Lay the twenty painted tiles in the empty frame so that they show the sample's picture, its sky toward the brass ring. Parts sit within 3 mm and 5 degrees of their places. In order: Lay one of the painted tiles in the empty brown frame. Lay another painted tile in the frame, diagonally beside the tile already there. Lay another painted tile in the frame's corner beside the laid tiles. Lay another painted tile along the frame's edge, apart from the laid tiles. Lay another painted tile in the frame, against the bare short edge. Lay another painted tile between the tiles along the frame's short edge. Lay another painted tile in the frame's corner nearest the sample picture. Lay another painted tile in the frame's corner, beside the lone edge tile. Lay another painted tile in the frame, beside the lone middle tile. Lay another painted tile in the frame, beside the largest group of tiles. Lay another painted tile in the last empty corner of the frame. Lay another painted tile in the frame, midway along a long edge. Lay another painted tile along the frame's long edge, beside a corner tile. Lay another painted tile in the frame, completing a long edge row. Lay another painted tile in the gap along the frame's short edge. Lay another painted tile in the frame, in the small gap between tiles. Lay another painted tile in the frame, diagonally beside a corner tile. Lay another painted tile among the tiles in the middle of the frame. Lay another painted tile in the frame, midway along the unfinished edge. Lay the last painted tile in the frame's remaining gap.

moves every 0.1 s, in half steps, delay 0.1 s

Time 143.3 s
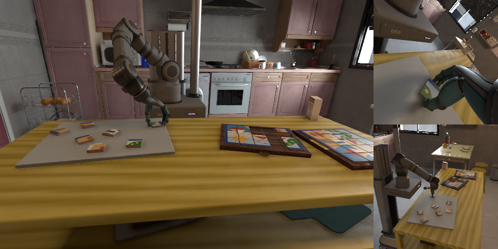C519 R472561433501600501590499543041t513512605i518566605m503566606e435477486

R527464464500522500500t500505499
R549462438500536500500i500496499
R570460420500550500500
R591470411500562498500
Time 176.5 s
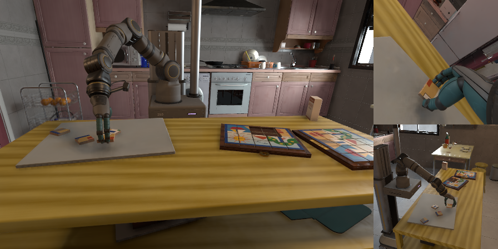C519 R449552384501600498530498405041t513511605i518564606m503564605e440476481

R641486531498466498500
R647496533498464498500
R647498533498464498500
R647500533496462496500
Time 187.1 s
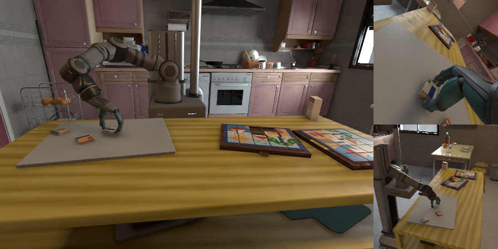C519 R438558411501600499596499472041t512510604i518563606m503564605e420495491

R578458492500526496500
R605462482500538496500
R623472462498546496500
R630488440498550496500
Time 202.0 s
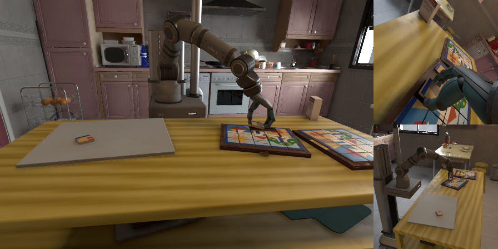C519 R567557425485599503597515482041t512513604i518566605m503566605e490476468

R494504502496500496500
R494504502
R496504500
R498506498
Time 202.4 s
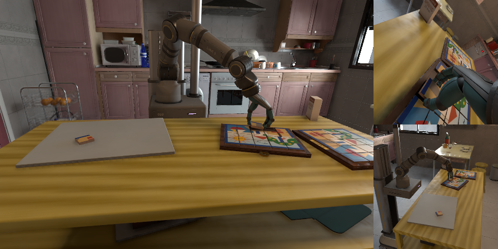C519 R566558426487599501598513482041t512513604i518566605m503566605e489475468

R498510498
Rt501504500
hold
hold
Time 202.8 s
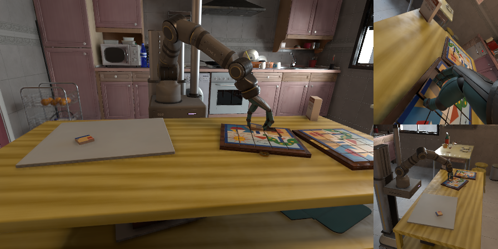C519 R566560425487599501598513482041t512513604i518566605m503566605e489476468

hold
hold
hold
R496498500
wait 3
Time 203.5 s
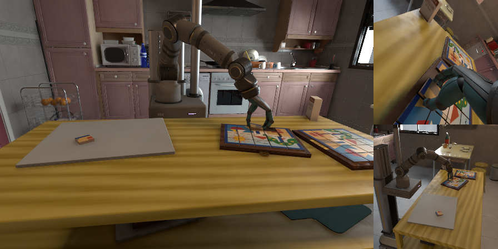C519 R566560425487599501598513482041t512513604i518566605m503566605e489475468

R500498500
hold
hold
R500500498
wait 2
R498500500
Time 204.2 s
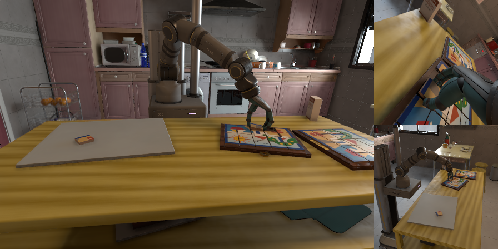C519 R566560425487599501598513482041t512513604i518566605m503566605e489476468

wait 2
R498500500t500504500i500498500
R498502500500498500500t500501500i500499500m500499500
Rt500499500i500501500m500501500
Rt500499500m500502500
R498496500t500498500i500502500m500503500
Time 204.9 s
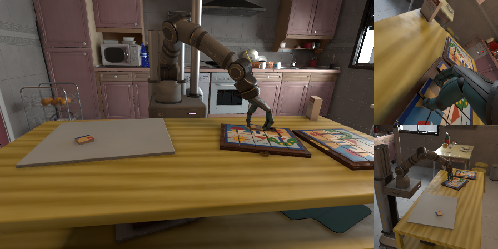C519 R566560425487599501598513483043t512511604i518567605m503567605e489476467

R498492500t500497500i500503500m500503500
R498480500t500496500i500503500
R496468498i500503500m500502500
R480464496500502500500
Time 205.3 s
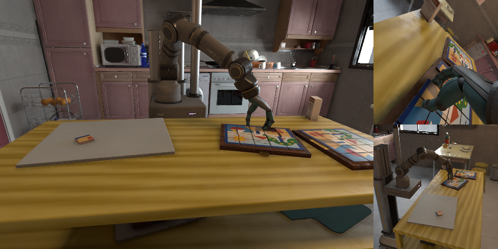C519 R566558426487599501598513483049t512509605i518570605m503570605e488475468

R455468491500506498500
R423470486500510498500
R394472478500514496500
R374480474500516496500
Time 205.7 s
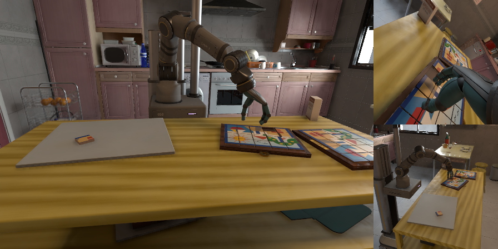C519 R554552423488599501597512478051t512507605i518571605m503571605e480469472

R361490473500516496500
R357496473500516498500
R357498471500516498500
R357500471502518496500
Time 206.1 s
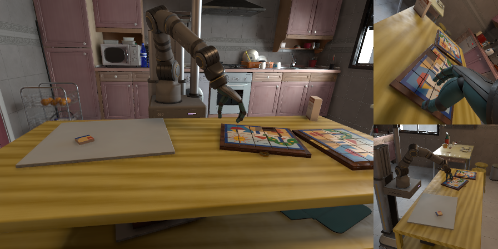C519 R532551418490600502595510469051t512507605i518571605m503571605e466465479

R357500471500518496500
R357500471500518496500
R357500473500518498500
R357500473500518498500
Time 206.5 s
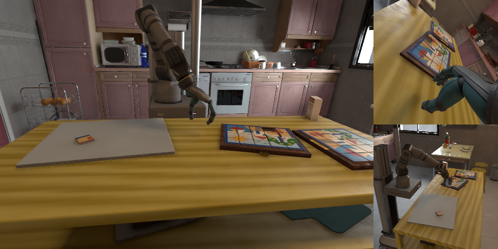C519 R503551412494600502590507457051t512507605i518571605m503571605e455465484

R359500471498518498500
R359500471498518496500
R359500471498518496500
R357500471500518496500
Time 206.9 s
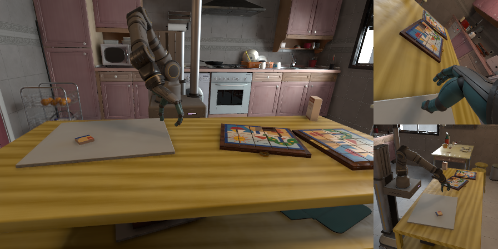C519 R477551407496600502585504447051t512507605i518571605m503571605e446468487

R359500471498516498500
R359500473498516498500
R359500473498518498500
R357502473498518498500
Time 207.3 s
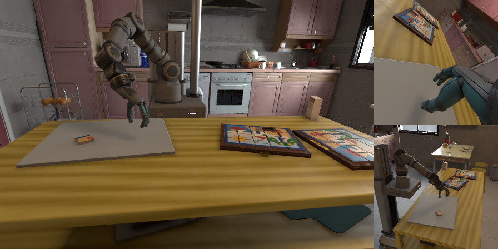C519 R455550402498600501580502439051t512507605i518571605m503571605e438474487

R361504473498518498500
R374512474498516498500
R392520478498514498500
R418524482498510498500
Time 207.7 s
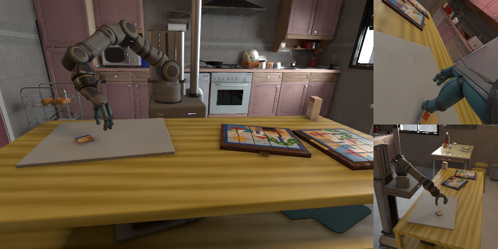C519 R430552397501600500572500431051t512507605i518571605m503571605e431484484

R445520488498506500500
R471518494500504500500
R490514497
R500510498
